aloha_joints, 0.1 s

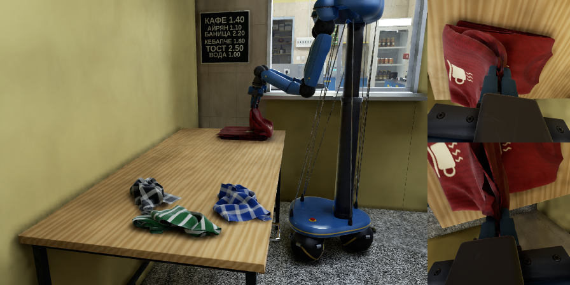R joints -14 7 109 0 -104 -76, 495 -110 1028, 19 5 -98, 98 -1 19, 10. L joints -14 7 109 0 -105 104, 494 113 1029, 18 -5 -98, 98 1 18, 9. Torso joints 837. Base. Camera 204 2363 1359, 23 -94 -25, -97 -24 -2
[-0.242, 0.123, 1.894, 0.003, -1.825, 1.818, 0.10, -0.247, 0.120, 1.894, 0.006, -1.813, -1.321, 0.11, 0.837, 0.000, 0.000, 0.000]

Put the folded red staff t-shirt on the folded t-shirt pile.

[-0.230, 0.185, 1.759, 0.005, -1.788, 1.806, 0.04, -0.238, 0.185, 1.754, 0.001, -1.778, -1.342, 0.07, 0.837, 0.000, 0.000, 0.000]
